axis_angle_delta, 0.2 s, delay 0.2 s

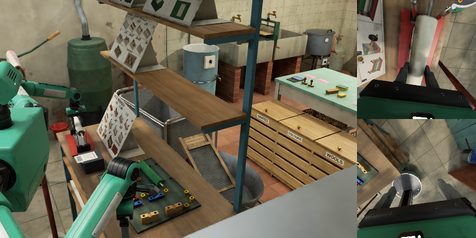R 506 -278 1186, 0 0 -100, 0 -100 0, 110. L 96 813 993, -1 -1 -100, -93 -38 1, 39. Base. Camera 621 -1097 1957, 5 90 -44, 100 -5 0

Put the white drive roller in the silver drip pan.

right position: 0.0 -0.1 0.0; rotation: 0.75 -0.66 -0.06 0.1
left position: 0.0 0.0 -4.8; rotation: 0.77 -0.40 -0.50 0.1; gripper: 2.9
